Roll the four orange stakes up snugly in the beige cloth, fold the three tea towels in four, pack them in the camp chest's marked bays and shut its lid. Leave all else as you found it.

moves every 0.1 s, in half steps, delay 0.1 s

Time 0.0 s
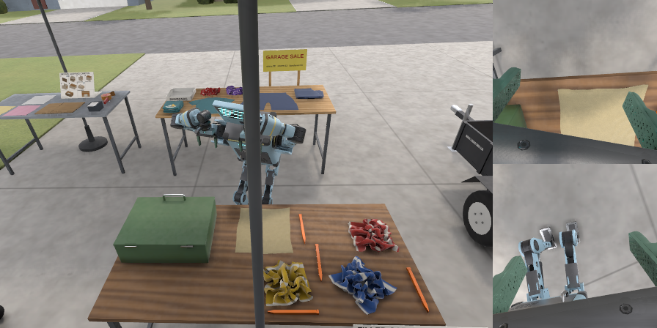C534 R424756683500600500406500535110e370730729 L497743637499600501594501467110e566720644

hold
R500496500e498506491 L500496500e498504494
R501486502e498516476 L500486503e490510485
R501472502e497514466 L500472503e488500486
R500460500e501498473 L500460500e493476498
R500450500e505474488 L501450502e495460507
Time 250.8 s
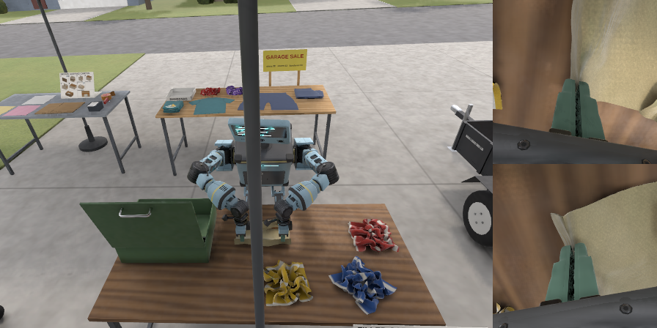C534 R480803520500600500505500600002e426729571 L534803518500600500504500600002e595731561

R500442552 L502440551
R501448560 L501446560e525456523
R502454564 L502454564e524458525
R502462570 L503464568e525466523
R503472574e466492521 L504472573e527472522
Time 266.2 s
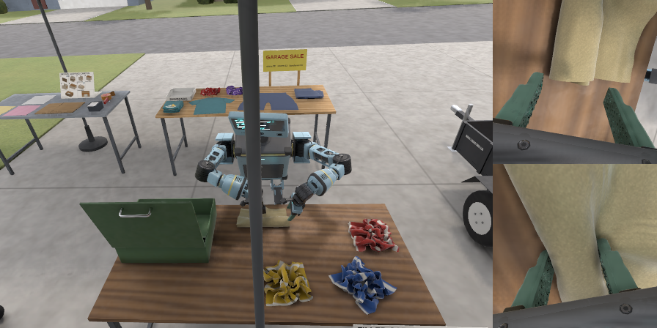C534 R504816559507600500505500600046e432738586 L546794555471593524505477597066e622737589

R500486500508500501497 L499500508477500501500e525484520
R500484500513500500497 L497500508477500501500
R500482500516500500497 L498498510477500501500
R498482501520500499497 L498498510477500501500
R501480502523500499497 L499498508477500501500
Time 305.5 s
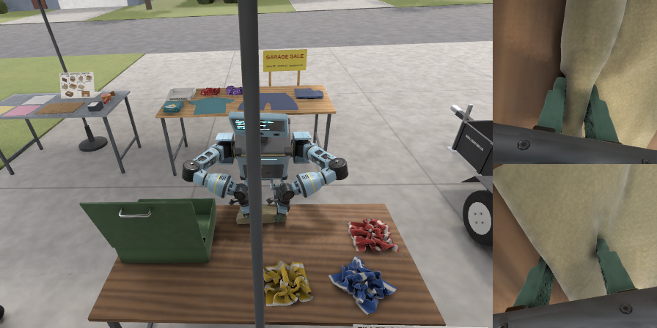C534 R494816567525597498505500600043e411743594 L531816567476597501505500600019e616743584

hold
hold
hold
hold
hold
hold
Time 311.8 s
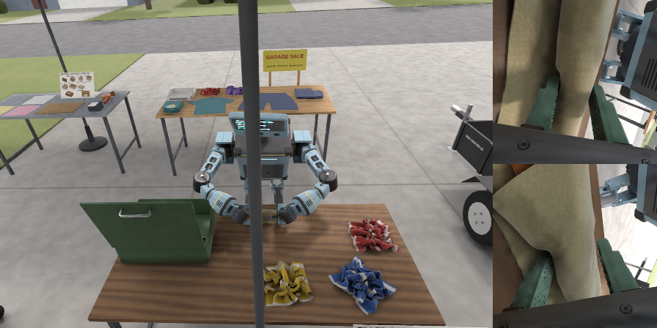C534 R494811577528562573503423564051e425759587 L531812577480562575504423564032e602758579

R498504491 L499490493
R498496483 L500484484
R499488474 L499480477
R499482472 L498480476
R499478472 L498478473
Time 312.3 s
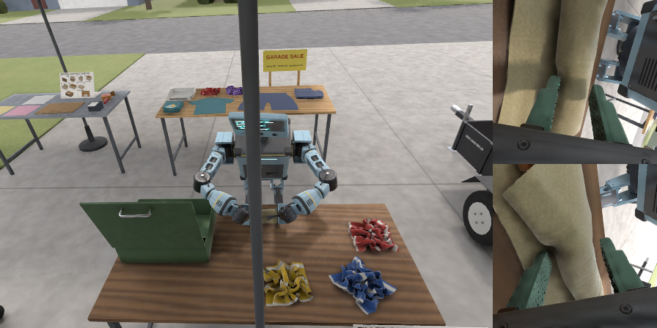C534 R493810573527563573504424564053e427758586 L531808573479562575504423564032e600757578

R499476474497500500500 L499478474499500498500
R496472477490500501500 L503474479489500499500
R490470482480500501500 L507470484479500500500
R487470488472500501500 L511468485473500502500e529454509
R486472493469500500500 L515470490469500500500
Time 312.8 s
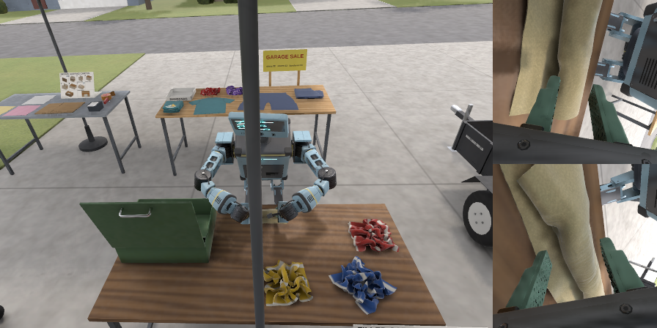C534 R492803567527568568504429570053e427753586 L532802568480568570503429570032e600752578

R483476502469498503500 L519476497467500499500
R479482510470498508500e460456521 L522484505468502496500
R477488517468498509500e461454523 L526488509469502495500
R476488518468498509500 L526488512469502495500
R477488517470498508500 L525488510468502493500
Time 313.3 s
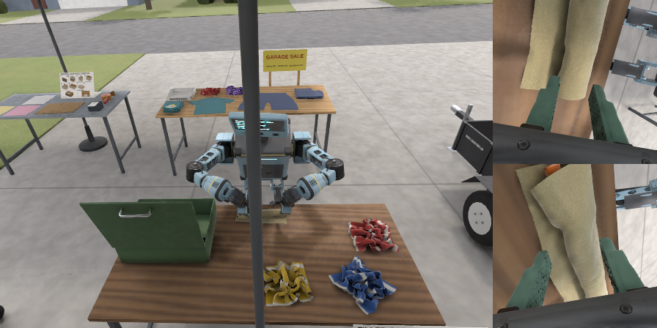C534 R487797569522588542506456589053e414739593 L538796568482588545503455589032e613738584

R477488517471496509500 L525488510468502493500
R476488515471496509500 L526486509469504495500
R477488517470498508500 L526486509469504495500
R477486517470498508500 L525486510468502493500
R477486517470496508500 L525486510471502493500
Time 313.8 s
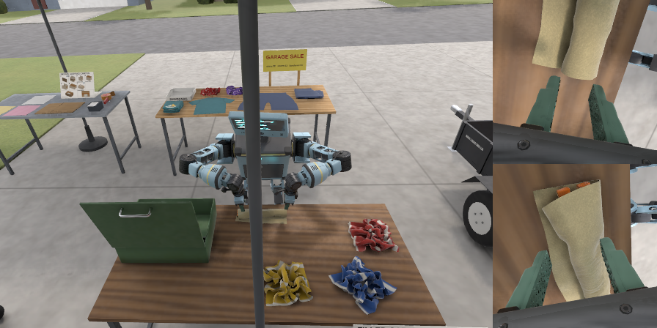C534 R481794574513598516506484598053e405732601 L545792571488598516504484599032e623731591

R482488513477498507500 L519488507478502495500
R488492508484498506500 L515492505483502496500
R494496502491500502500e499486508 L507496502490500498500
Le501492504
R498500501500500500500
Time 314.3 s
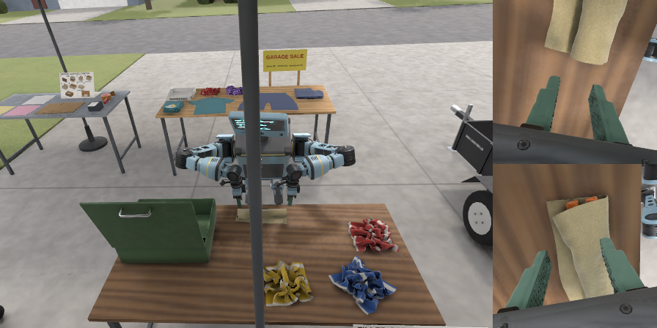C534 R477791576509600499505500600053e402728605 L548790572491600500504501600032e626728594

hold
R501502502500500500535 L498502501500500500523
R507506502500500497500 L490504501495502504500
R515510503500500494500 L479506503488502508500
R522518505501500489500 L464510502481504511500
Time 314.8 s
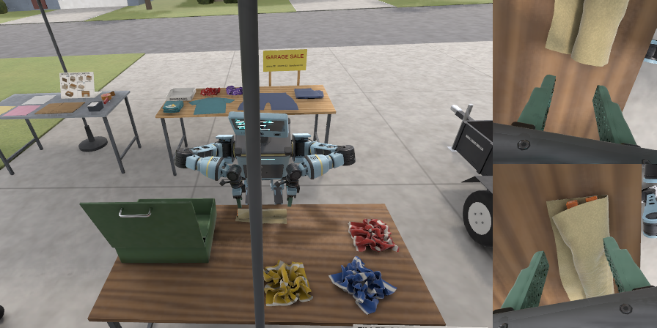C534 R478792576509600499505500600067e402728604 L547790573490599499505502600049e626728594

R529524507500500484500 L454512502476506515500
R532524507500500482500 L449514505474506519500
R534524505500500482500 L447514503474504519500
R534524505500500482500 L447514503474504519500e485502489
R532526507500500482500 L449512505473506518500e483506486
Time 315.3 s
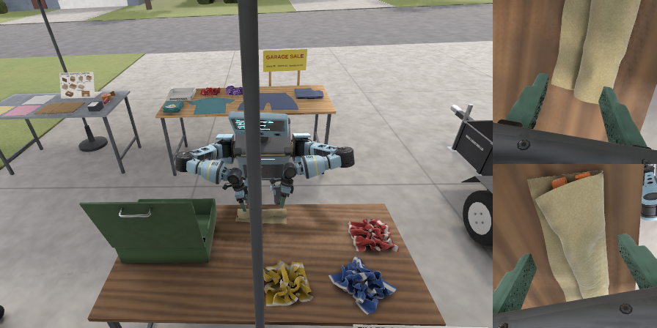C534 R486798578524597499505500600088e401735602 L534794573474594476506526596055e623730592

R532524507498500483500 L450510506473506518500e480514483
R532522507498500483500 L450510506474506519500
R526520506500500484500 L459510504479504515500
R518514503499500490500 L471506503485504510500
R510506502499500496500 L484502500491502505500
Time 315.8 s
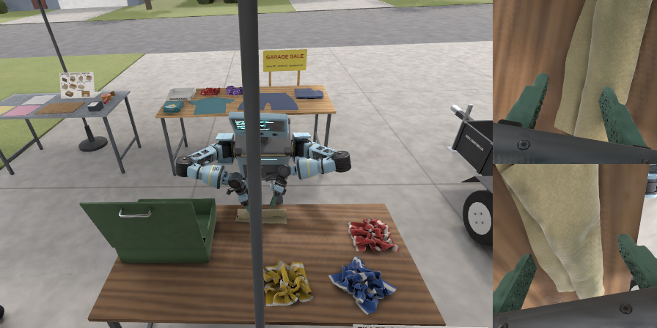C534 R494804579539592498505500600088e401741601 L522797575459581458505548588055e618735587

R504502502500500497500 L497500500497500503500
L500500500
hold
R500502500500500500494
R500508500
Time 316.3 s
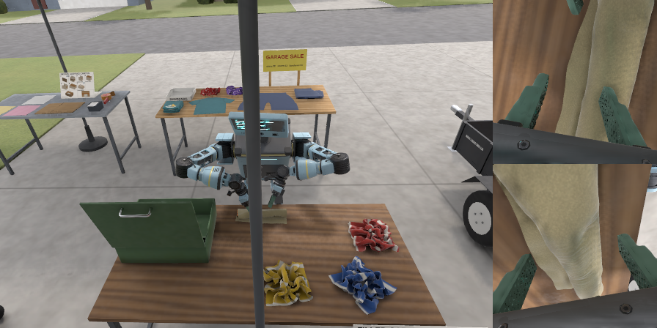C534 R495805579540592498505500600088e401742601 L520797575457579457504550587055e618736587

R503516500
R504526499e508506493
R504532499
R504536499
R506536498
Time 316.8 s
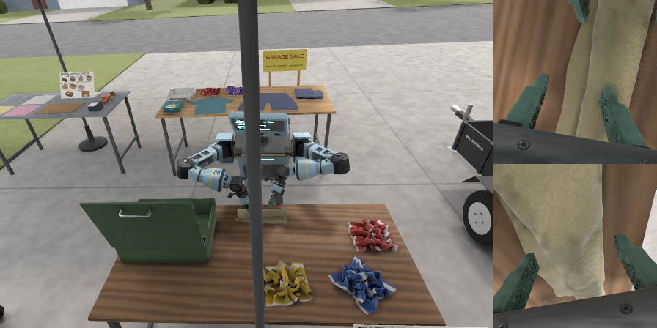C534 R496811579540592498505500600082e402745600 L521797575457579457504550587055e618735587

R504528499
R503520500
R502510499499500498500
hold
hold
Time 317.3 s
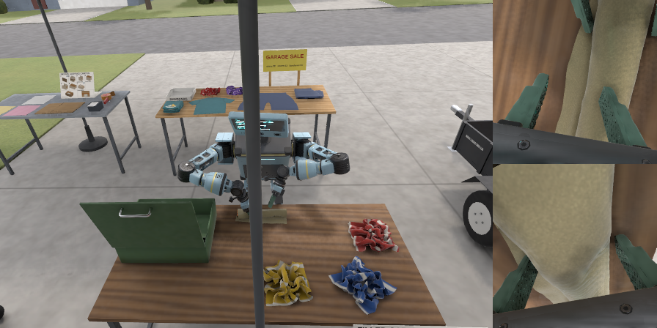C534 R497817579541591498505500600082e403748599 L521797575457579457504550587055e618735587

hold
R500500500500500500493
hold
R500500500500500500493
R500500500500500500493
hold
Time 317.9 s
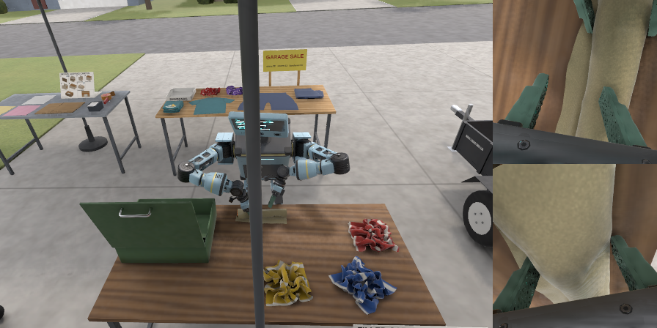C534 R497817579541591498505500600069e403748599 L521797575457579457504550587055e618735587

R500500500500500500493
hold
R500500500500500500493
hold
R500500500500500500493
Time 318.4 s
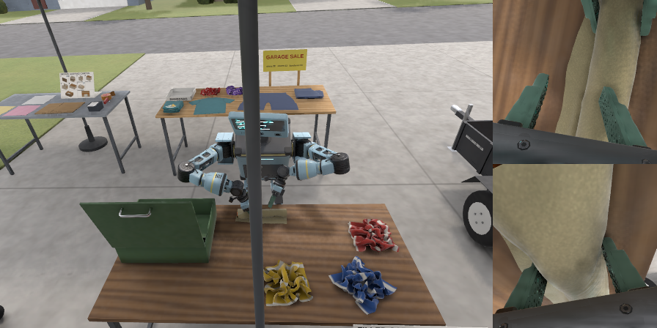C534 R497817579541591498505500600055e403748599 L521797575457579457504550587055e618735587

hold
R499502498500500500493
hold
hold
hold
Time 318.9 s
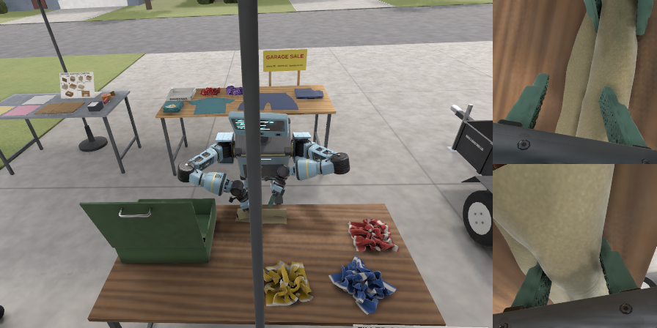C534 R497817579541591498505500600046e403748599 L521797575457579457504550587055e618735587

R500504500498500501493
R500500500500500500493
R500500500500500500493
R500500500500500500493
hold
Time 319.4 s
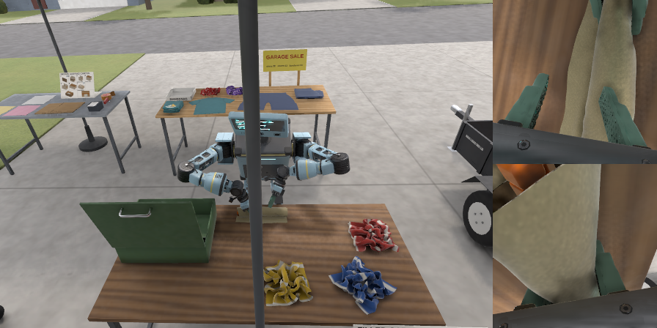C534 R497817579541591498505500600032e403748599 L521797575457579457504550587055e618735587

R500500500500500500493
hold
R500502500500500500493
hold
hold
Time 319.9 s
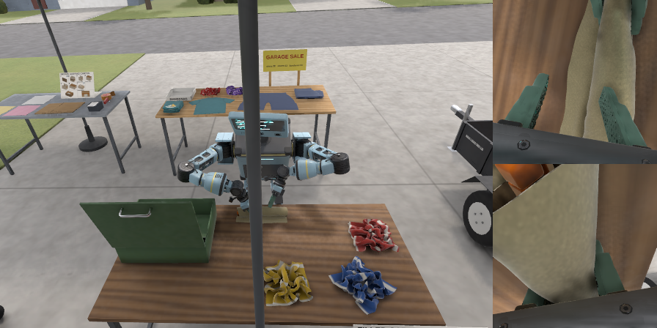C534 R497817579541591498505500600032e403748599 L521797575457579457504550587055e618735587

hold
L500500500500500500533
L500504503504500502500
L498508504511500504500
L500514506518502503500
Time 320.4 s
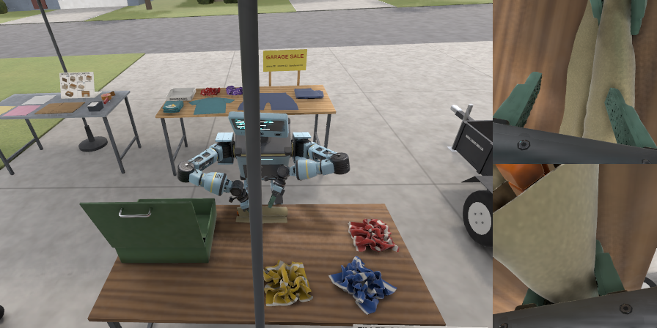C534 R497817579541591498505500600032e403748599 L520797575457580458504548588083e618736587

L499518508524502503500
L498518510525502505500e510504505
Re502496499 L496518511526502506500
L498518510526502506500
L498518510525502505500
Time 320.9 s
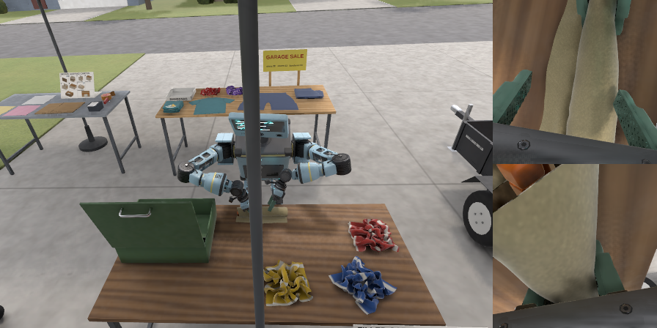C534 R497817579541591498505500600032e403747599 L520802578453585478504527596088e621738588

L498522510525502505500
L497522508522502505500
L497528505517500501500
L497534503513500500500
L496536501510500499500
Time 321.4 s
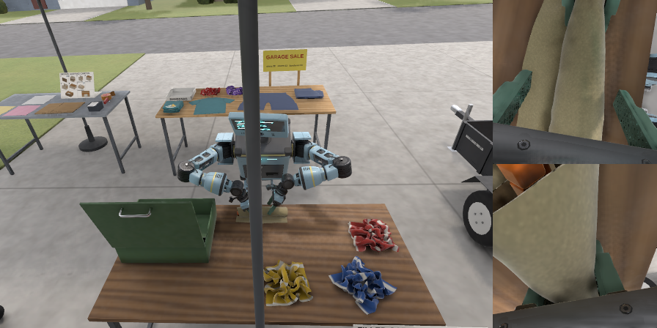C534 R497817579541591498505500600032e403747599 L519808580450586496505508600088e621744587

L497536500510500499500
L497530500508500501500
L497520500506500500500e497506497
L498510501
hold
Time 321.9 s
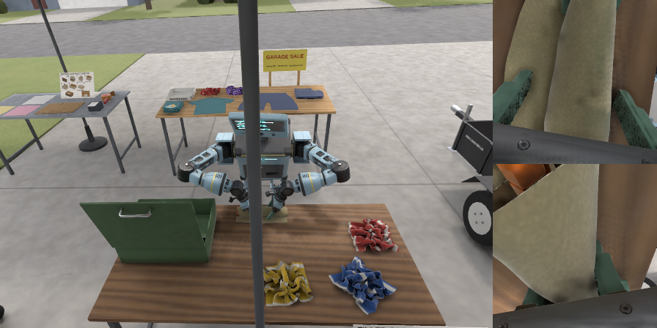C534 R497817579541591498505500600032e403747599 L518816580450586502505500600088e619748586

hold
hold
hold
hold
hold
L502500499500500500493
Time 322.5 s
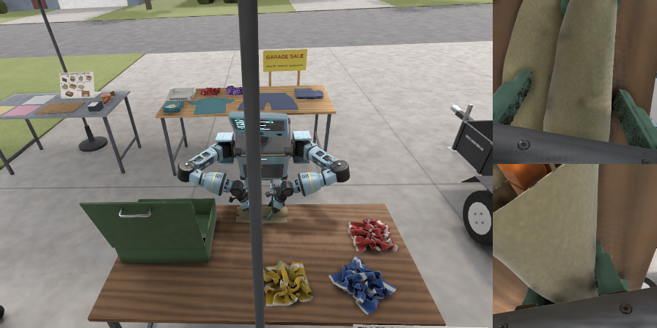C534 R497817579541591498505500600032e403747599 L518816580450587502505500600088e619748586

hold
L500500500500500500493
hold
L500500500500500500493
hold
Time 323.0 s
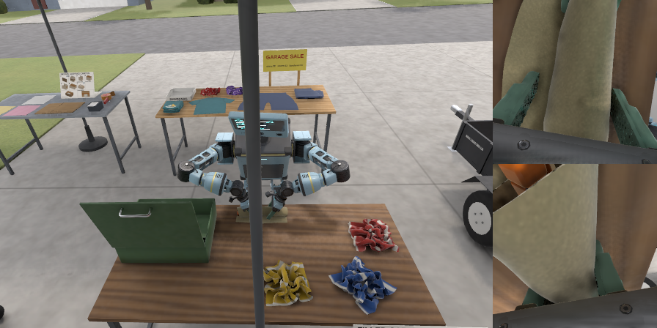C534 R497817579541591498505500600032e403747599 L518816580450587502505500600074e619748586

L500502500500500500493
hold
L500500500500500500493
hold
L499500498500500500493
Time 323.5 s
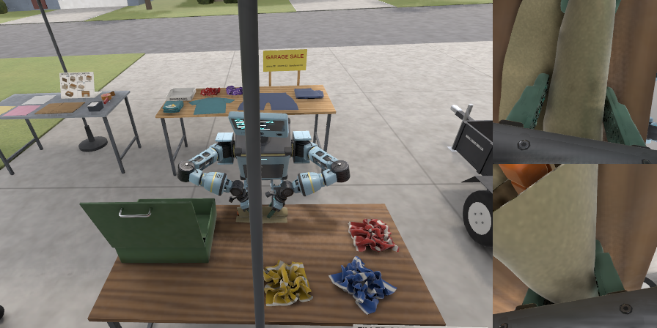C534 R497817579541591498505500600032e403747599 L518816580450587502505500600053e619748586

hold
L500500500500500500493
hold
L500500500500500500493
hold
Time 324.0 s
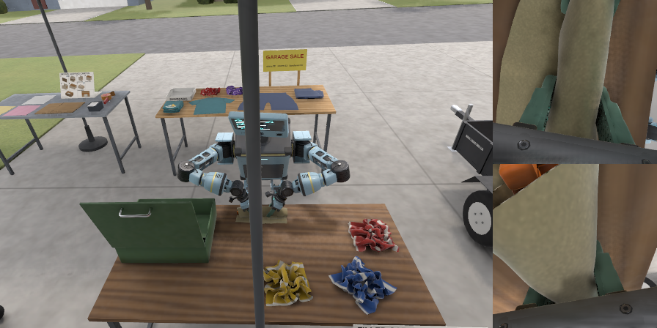C534 R497817579541591498505500600031e403747599 L518816580450587502505500600040e619748586

R500500497500500500493 L500502500500500500493
hold
R500502497500500500493 L500502500500500500493
hold
L500502500500500500493
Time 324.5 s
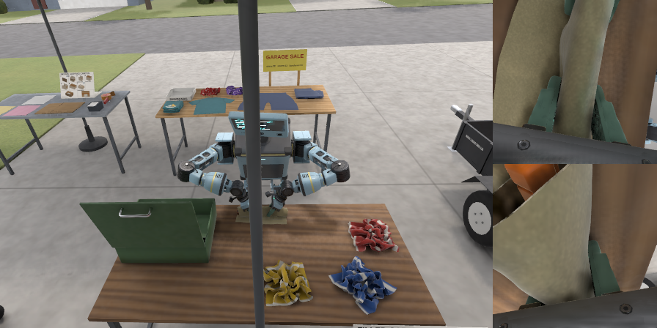C534 R497817579541591498504500600027e403747599 L518816580450586502504500600030e619748586

hold
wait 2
R500500497507502502500 L502502499507502499500
R499498496516502500500 L502500499517502498500
R499496496526500499500 L500498497526500499500
R499494496531500500500 L499496498533500498500
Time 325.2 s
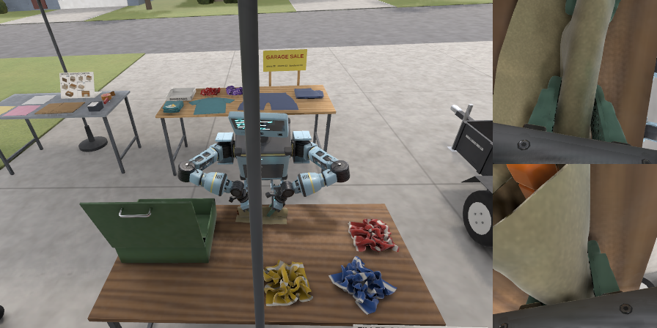C534 R497816579541591505505492600026e404748598 L518815580450586509504492600029e619749585

R500494494536500498492 L499494498536502498500
R500492494537500497500 L500494497536502498492
R500492494537502497500 L499494498537500497500
R502492493537502497500 L499494498537500497500
R502492493537500497500 L499494498537502500500
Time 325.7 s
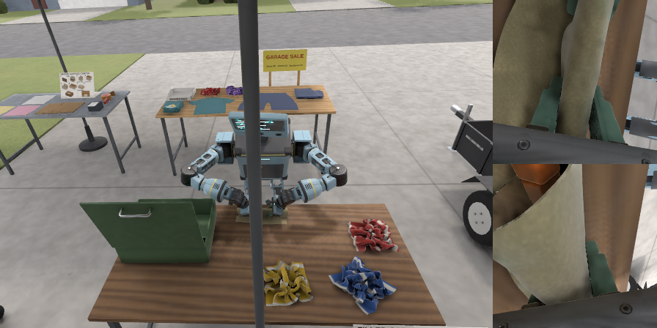C534 R497815578541584535504460591024e409754595 L518814579452580537503460591027e615756583

R502490493537502497500 L500494497537502500500e475524490
R500492494536502498493 L499494496534500500493
R500494494533500498500e530516485 L498494494533498498500
R500494494527500498500 L499496496528500499493
R500496497521500500500 L500498497521500500500
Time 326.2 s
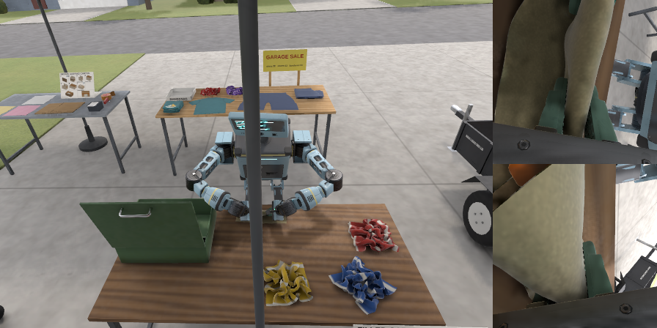C534 R497813577543569558503434575019e415759592 L518812577453566559503434575018e610761581

R500498500511500501493 L500498500511500501493
hold
R500500500
hold
R500500497500500500513 L499500498500500500513
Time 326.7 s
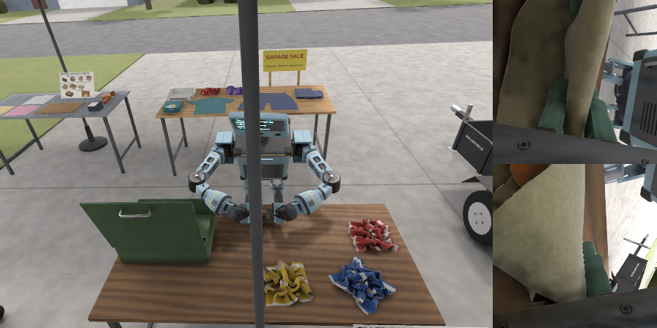C534 R497812576543563565503427569019e417760590 L518812577453559565503427568018e608763581

R500498497 L500498497
R500496494 L500496494
R501498486 L498498486497500500500
R499500477497500500500 L497500479494500500500
R498502470492500499500 L498502470492500499500
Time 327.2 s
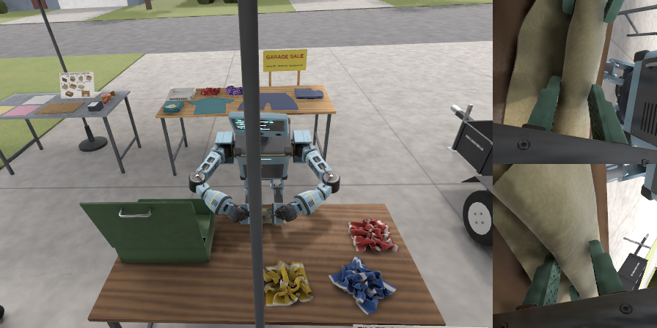C534 R497812573543563564503428569032e419760590 L518811574453560564503428570031e606763580

R498502464487500500500 L500502463487500500500
R499502459483500502500 L499502459484500500500
R498502457482500500500 L499502459483502502500
R499502459482500500500 L497502460482502500500
R499500462480500501500 L497500460482500500500
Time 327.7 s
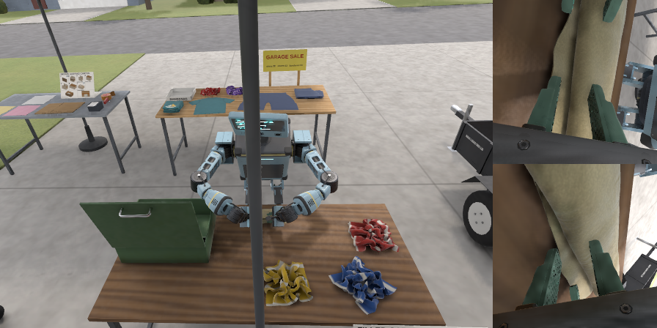C534 R496813563543572554503439579032e422758588 L517812563453569556504439579031e603761579

R498492467479500503500 L498492467480498501500e500476497
R499484474477500501500 L501484473477500501500
R498470486477500504500 L504470483476502497500
R493458492477500507500e481452508 L506458492477502491500
R489454499475498508500e475448514 L511454498474502488500
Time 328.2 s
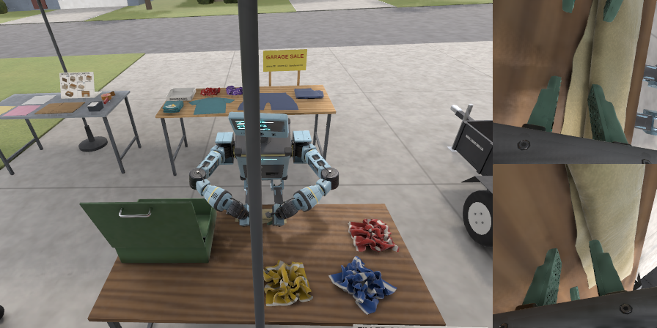C534 R495808557541582540504455589032e420754589 L518807557454578542504454589031e604755579

R484456506475498508500e470452518 L518456503474504488500
R479462513475498508500e466456521 L524460506474504488500
R473466515475498508500 L529466509474504488500
R470470520475498508500 L533470514474504488500
R466474524475498508500 L537474518475504490500
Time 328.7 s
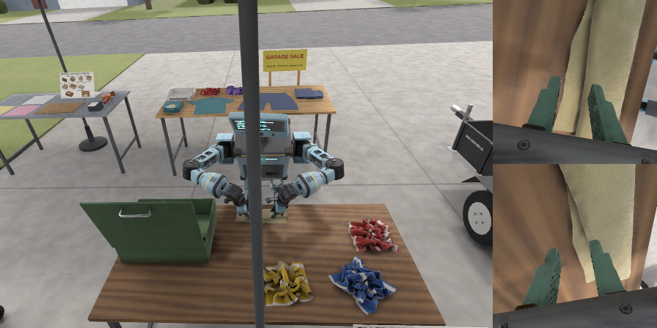C534 R489796560533593517506480598032e410739596 L525796560466592520503480598031e612739583

R461482528478498508500 L542480522477504488500
R459486532480498507500 L546484523477502488500
R464490531482498507500 L539490521481502490500
R471494525485498505500 L533494520486502493500
R485498513491500502500 L519498510492502497500
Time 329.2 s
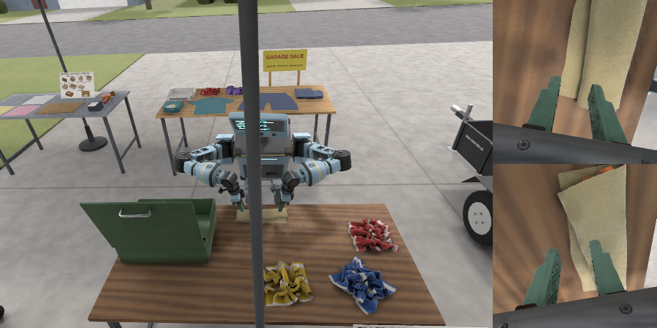C534 R480793567527596501505498600032e400735604 L535792565474596503504498600031e620732589

hold
hold
R499500498
hold
R500500500
R506506498503500500482 L494506500501500502482
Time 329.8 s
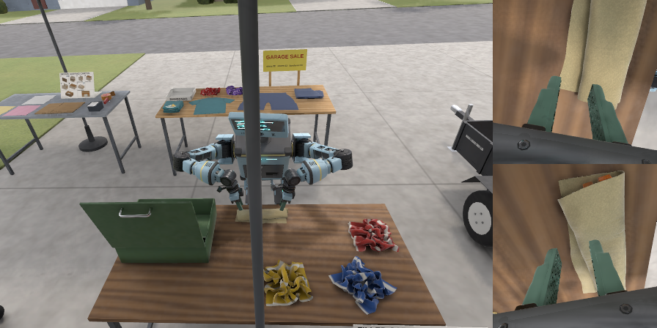C534 R479792568526596499505500600032e398734606 L536792566475597501505500600031e622731590

R515518493504500499500 L483518499505500503500
R527532485506500495500e519514479 L470532496507500505500
R539546477508500491500e528522471 L458546494509500508500
R544554475511500491500 L451554492511500509500
R546556477511500491500 L449558493512500508500e461536473
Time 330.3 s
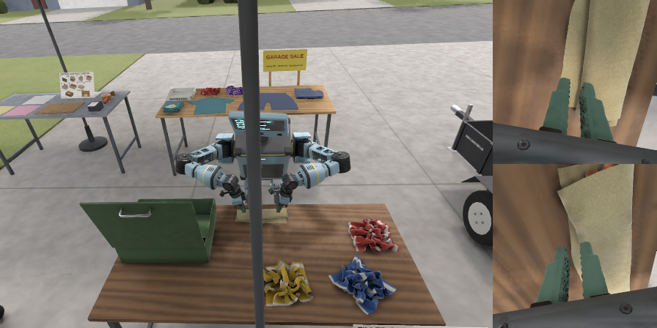C534 R485800565530595504505494600014e404739599 L529800565470595507505494600013e616738585

R537550482506500492500 L461550497508498506500
R519546492503500495500 L480542501504498505500
R507538499502500499500 L494534505
R503534503 L500532506
R499526508 L500526506
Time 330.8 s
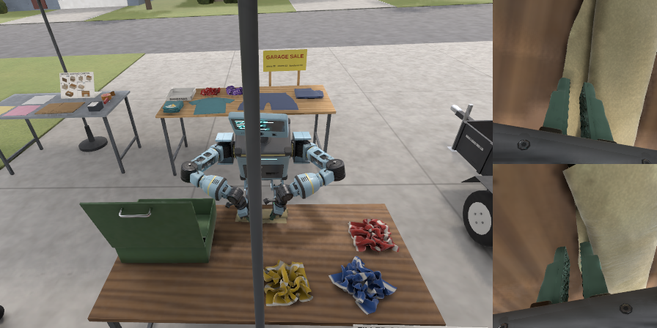C534 R492812561535593509504489599014e408746595 L522811564466593512504489599013e611743582

R499514517 L501516507
R500506524 L499508508
R501504526 L499504508
R500502521 L501504507
R500502516 L501504504
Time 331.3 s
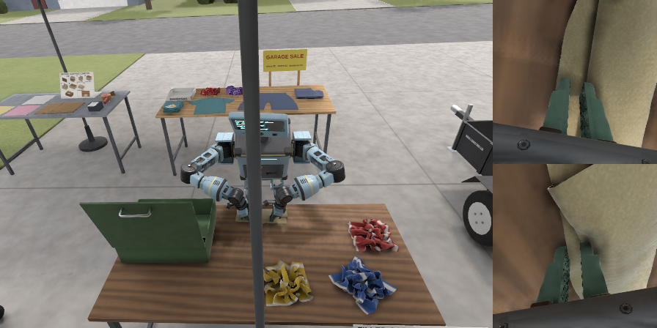C534 R492816566534593509504489599013e407748596 L522815566466593512504489599013e611745582

R501502510
R501500504
L500500500
hold
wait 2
R500500503
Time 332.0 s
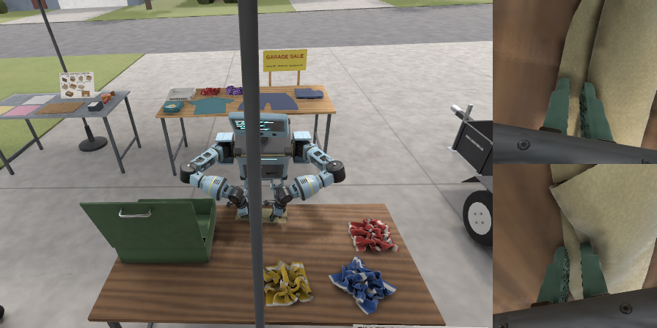C534 R492816568534593509504489599013e406748596 L522816567466593512504489599013e612746582

R501500507e498494501 L500500503
R499500511e497492503
R500500513 L500500503
R501504507 L501504502
R500506503 L501508502
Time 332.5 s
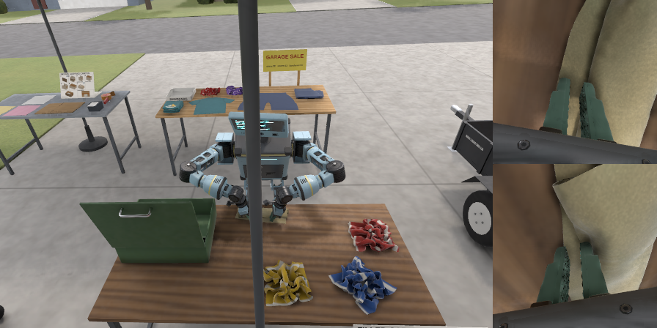C534 R492817571534593509504489599013e406747597 L522816568466593511504489599013e612746582

R500508500 L500508500
R500508500 L500508500
R500498500 L500500500
hold
hold
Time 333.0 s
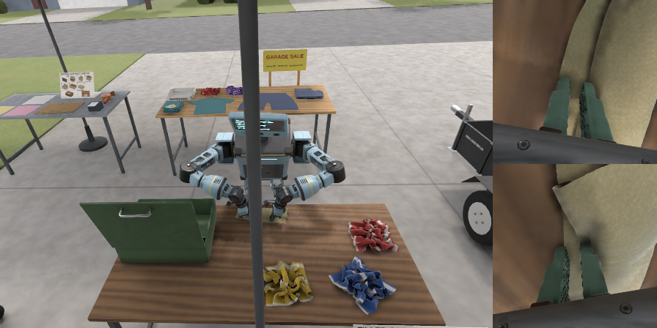C534 R492817571534593509504489599013e406747597 L522816567466593511504489599013e612746582

hold
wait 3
R500504500 L500502500
R500506500 L500504500
R500506500 L500506500
R500508500 L500508500
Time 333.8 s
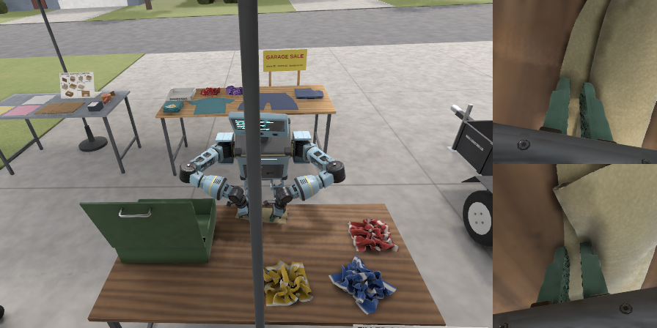C534 R492817571534593508504489599013e406747597 L522817567466593511504490599012e612746582

hold
hold
L500506500
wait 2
R500506500500500500527 L500506500502500499528
hold
R500508500
L502508499
